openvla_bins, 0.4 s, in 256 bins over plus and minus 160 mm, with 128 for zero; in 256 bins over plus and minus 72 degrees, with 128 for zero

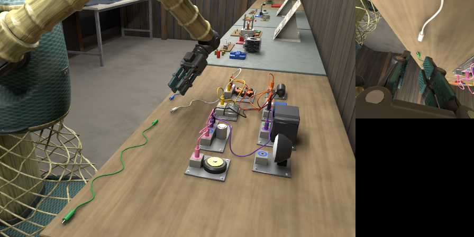R 1 -119 1164, -53 81 -27, 74 28 -62, 30. Base. Camera 501, 0 -90 -44

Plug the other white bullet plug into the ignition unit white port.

121 142 124 127 125 130 68 128 128 128
